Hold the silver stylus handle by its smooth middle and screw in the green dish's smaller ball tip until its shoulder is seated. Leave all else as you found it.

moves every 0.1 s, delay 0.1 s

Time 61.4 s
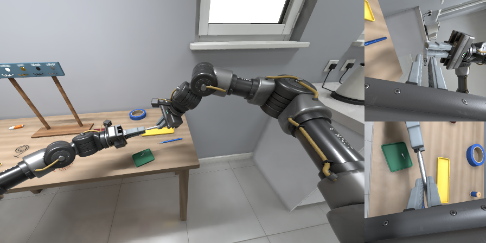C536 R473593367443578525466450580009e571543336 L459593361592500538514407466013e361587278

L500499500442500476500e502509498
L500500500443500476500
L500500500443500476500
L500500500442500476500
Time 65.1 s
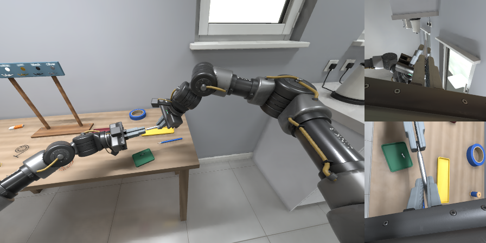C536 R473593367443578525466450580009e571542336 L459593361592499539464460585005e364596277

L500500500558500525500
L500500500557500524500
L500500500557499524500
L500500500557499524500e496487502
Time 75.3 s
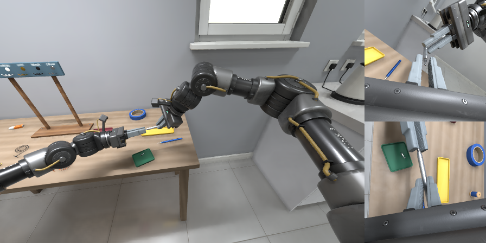C536 R473592367443578525466450580009e571542336 L459593361592500539535456417013e361583279

L500500500443500476500
L500500499443500476500
L500500499443500476500e502509498
L500499500442500475500
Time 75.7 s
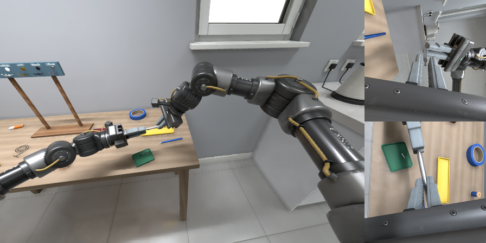C536 R473592367443578525466450580009e571542336 L459593361592500539510404475013e362588278

L500499500443500476500
L500500500443501476500
L500500500443501476500
L501500500443500476500e504509499
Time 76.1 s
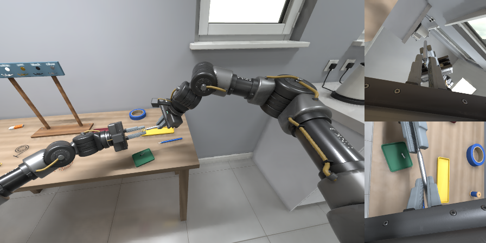C536 R473592367443578525466450580009e571542336 L459592361592500539479416550013e363592277

L500499500443500476500
L500500500442500476500
L500500500443500476500
L500500500442500475500
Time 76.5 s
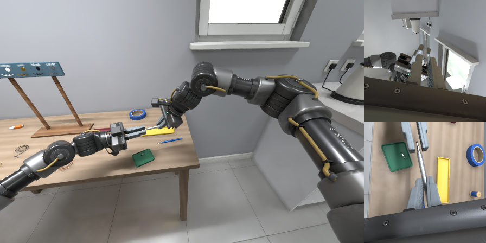C536 R473593367443578525466450580009e571542336 L459593361592500539462483591013e365596277

L500500500443500475500e505510499
L500500500442501475500
L500500500444501476500
L500500500443501476500
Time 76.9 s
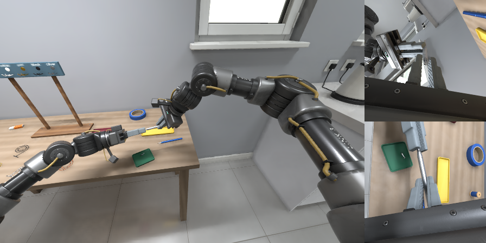C536 R473593367443578525466450580009e571542336 L459593361592500539470563572013e367600277

L500500500443500476500
L500499500446500477500
L501499499464500485500
hold
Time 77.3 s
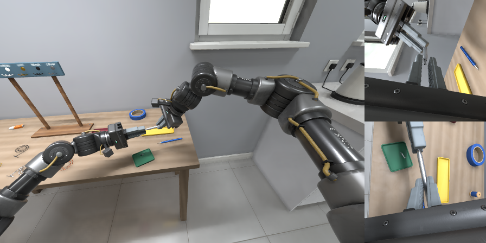C536 R473593367443578525466450580009e571542336 L459593361592500539498600507013e370606276

L501500500497500499500
L500500500500500500487
hold
hold
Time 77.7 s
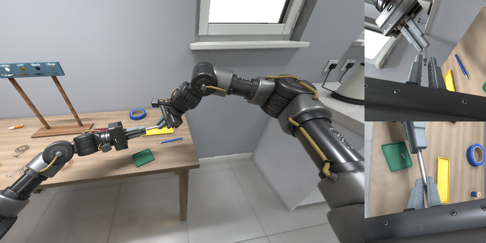C536 R473593367443578525466450580009e571542336 L459593361592500539503600492009e371606277

hold
L500500500504500501500e497497500
L500500500522500509500
L500500500542500518500
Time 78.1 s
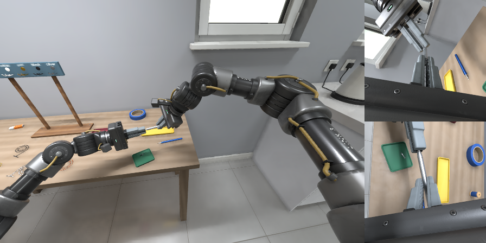C536 R473592367443578525466450580009e571542336 L459593361592500539503600494005e371606277

L500499499554500523500
L500500499556500524500
L500499499558500524500
L500500500558500524500e492486500
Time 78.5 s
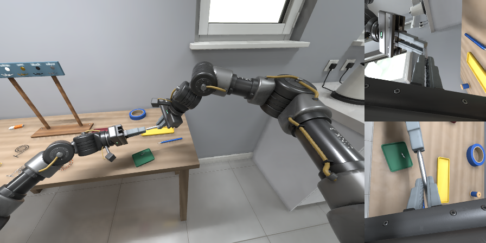C536 R473592367443579525466450580009e571542336 L459593361592500539478582554005e368602277

L500500500557500524500
L500500500557499525500
L500500499558499525500
L500500499557499524500
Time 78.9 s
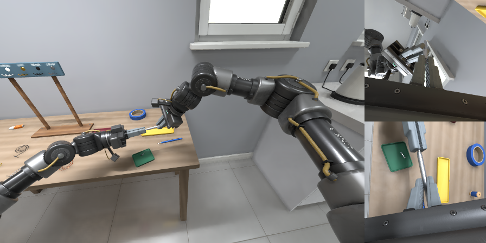C536 R473593367443578525466450580009e571542336 L459593361592499539462511592005e365597277

L500500500557500524500
L500500500557500524500
L500500500558500525500e495486503
L500500500557499524500
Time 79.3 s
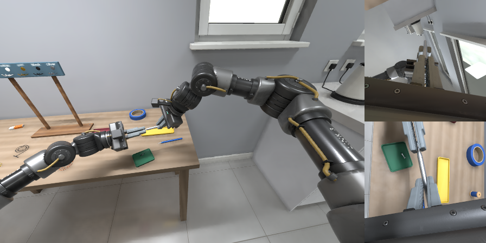C536 R473593367443578525466450580009e571543336 L459593361592499539471433569005e364594277

L500500500557499525500
L501500500557499524500
L500500500557500524500
L500500500557500524500e497487503
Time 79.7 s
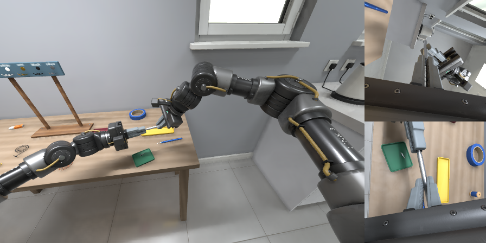C536 R473592367443578525466450580009e571542336 L459593361592499539499400501005e362589278

L500499500558499525500
L500500500558499525500
L501500499557499524500
L500500500557500524500
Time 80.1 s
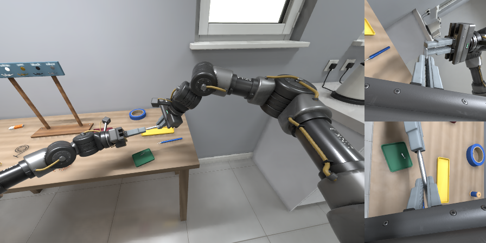C536 R473592367443578525466450580009e571542336 L459593361592500539529433432005e361585279

L500500500557500524500
L500499500558500525500e499486504
L501500500557499524500
L500500500557499524500
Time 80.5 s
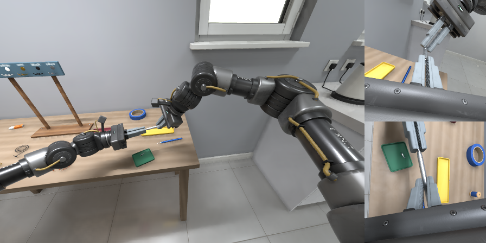C536 R473592367443578525466450580009e571542336 L459593361592500539538510408005e361581280

L500500500557500524500
L500500500553500523510
L500499500536500516508
L501500499516500507500
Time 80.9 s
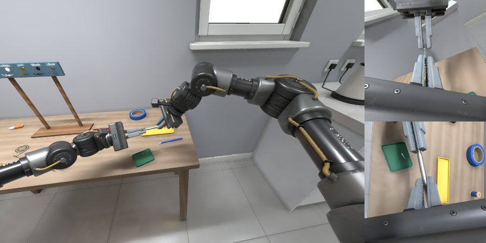C536 R473593367443578525466450580009e571543336 L459593361592500539524579444005e361577281

hold
hold
L500500500500500500500
hold
hold
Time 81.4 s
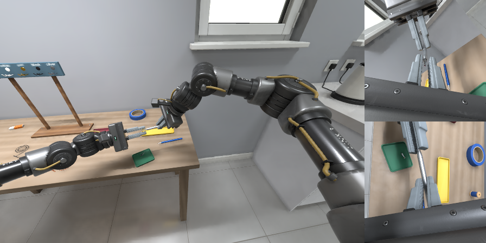C536 R473593367443578525466450580009e571543336 L459593361592500539519588456013e360577281

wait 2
L500499500479500491500
L500499500457500482500e500504499
L499500500443500476500
L499500499443500476500
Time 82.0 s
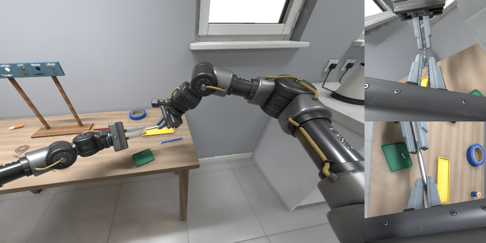C536 R473593367443578525466450580009e571542336 L459593361592500539527571435013e360578281

L500500499443500476500
L500500500443500476500
L500500500442500475500
L500500500443500476500
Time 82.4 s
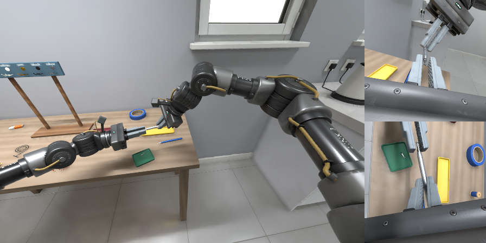C536 R473592367443578525466450580009e571542336 L459593361592500539539495408013e361581280

L501499500443500476500e502508499
L501500500443501476500
L500500500442500475500
L500500500443500476500
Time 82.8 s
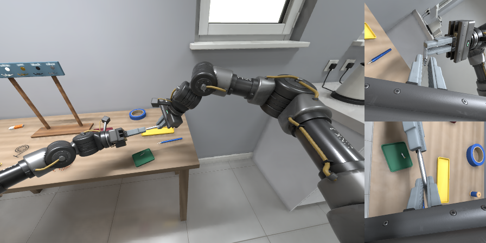C536 R473592367443578525466450580009e571542336 L459593361592500539525423441013e361585279

L500500500442500476500
L500500499442501476500e502508498
L500500499442500475500
L500499500443500476500
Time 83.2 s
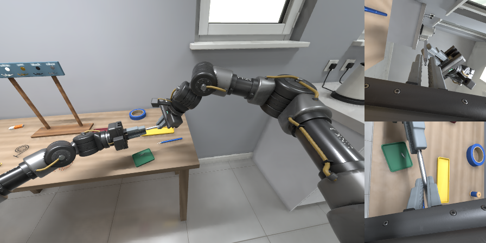C536 R473592367443578525466450580009e571542336 L459593361592500539494401514013e362590278

L500500500443500476500
L500500500443501476500
L500500500443500476500e504509499
L500500500443500476500
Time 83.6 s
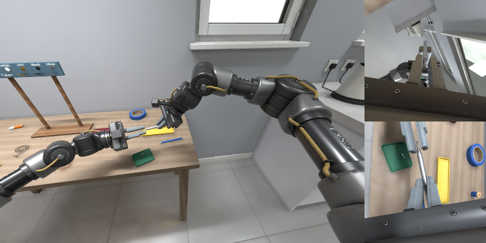C536 R473592367443578525466450580009e571542336 L459593361592500539467445577013e364594277

L500499500442500476500
L501500499442501475500
L500499500443500475500
L500501500443500476500e505510499
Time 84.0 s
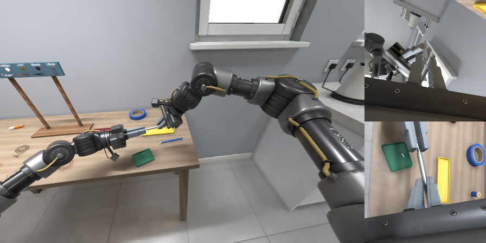C536 R473593367443578525466450580009e571542336 L459593361592500539463526589013e366598277

L500500500443500476500
L501499500443501476500
L500499500443501475500
L500500500446500477500
